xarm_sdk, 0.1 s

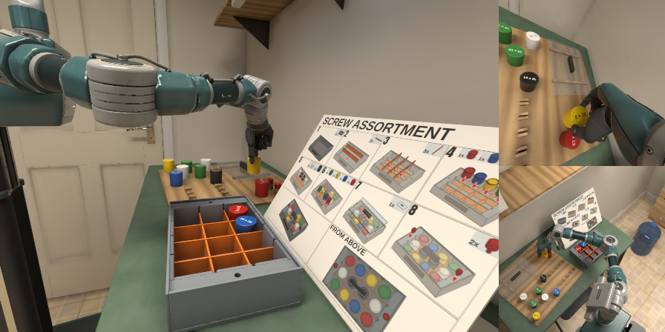R 616 -215 1002, -1 -1 -100, 62 79 -1, 24, tips 15 19 124, 15 73 125, 7 44 67, -9 40 59, -21 40 54. Base. Camera 283 -882 1162, 42 88 -25, 91 -42 3
arm.set_servo_cartesian([616.1, -214.6, 1001.8, -179.2, -0.3, 142.0])
arm.set_gripper_position(216)
arm.move_thumb(14.7, 19.1, 124.1)
arm.move_index(14.6, 72.9, 125.1)
arm.move_middle(6.7, 44.2, 66.7)
arm.move_ring(-9.5, 40.0, 59.1)
arm.move_little(-20.9, 40.0, 53.8)
base.move(0.0, 0.0, 0.0)

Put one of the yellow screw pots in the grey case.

arm.set_servo_cartesian([591.7, -264.9, 1009.8, -179.0, -0.5, 142.0])
arm.set_gripper_position(87)
arm.move_thumb(15.1, 31.1, 122.1)
arm.move_index(15.9, 61.3, 123.0)
arm.move_middle(6.7, 44.1, 65.1)
arm.move_ring(-9.5, 41.0, 57.6)
arm.move_little(-20.8, 40.0, 52.7)
